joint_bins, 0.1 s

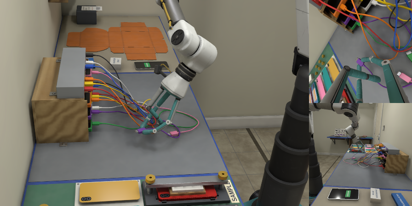R joints 86 36 -108 109 -138 71 96, 581 -117 918, 57 -9 -82, -81 13 -57, 39, tips 0 53 154, 12 2 199, -12 2 198. Torso joints 459. Base. Camera 1068 762 1596, -44 -74 -50, -87 48 5

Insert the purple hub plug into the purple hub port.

133 129 129 132 133 136 134 36 128 128 128 128 128 128 128 128 128 128 128 128 128
